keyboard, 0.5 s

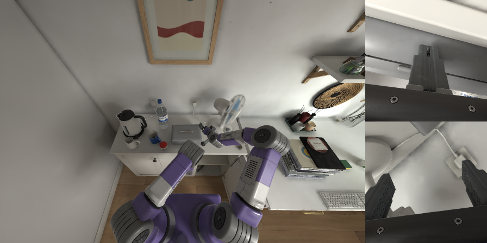R 179 772 550, -11 56 82, -87 -45 19, 94. L 32 907 461, 1 39 92, -100 8 -2, 2. Camera 1743, 0 78 62, 100 0 0

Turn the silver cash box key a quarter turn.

R> a1 f5 w3 i2 e1 L> j4 z40
